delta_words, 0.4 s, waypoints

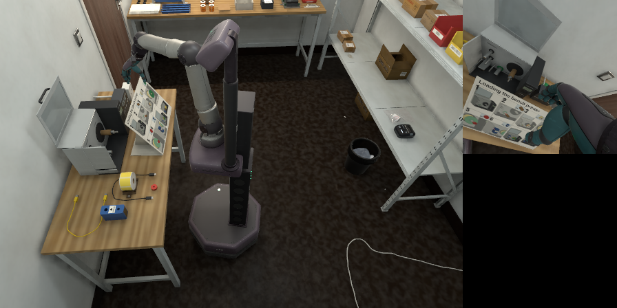R -500 901 1234, 14 99 -2, -99 14 9, 77, tips 15 1 124, 21 91 125, 4 94 125, -12 94 122, -28 94 107. Base. Camera 2115, 0 77 63, 100 0 0

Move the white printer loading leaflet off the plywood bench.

R left 96 down 42 away 14 tipnear 1 ccw 6 tipright 21 close 28t501525500i500486500m500493500r500494500l500496502 B500500500
